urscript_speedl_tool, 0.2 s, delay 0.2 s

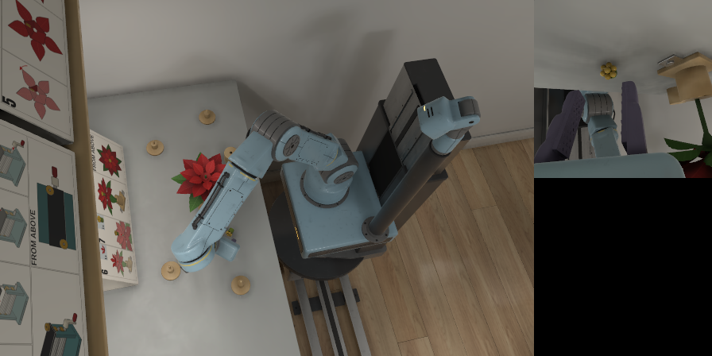R -34 1287 449, 27 83 49, -88 0 48, 39. Camera 1337, 7 90 43, 100 -8 0

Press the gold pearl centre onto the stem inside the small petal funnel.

speedl(in_tool([0.000, -0.002, 0.060, 0.00, 0.00, 0.02]), a=5)
rq_move(149)
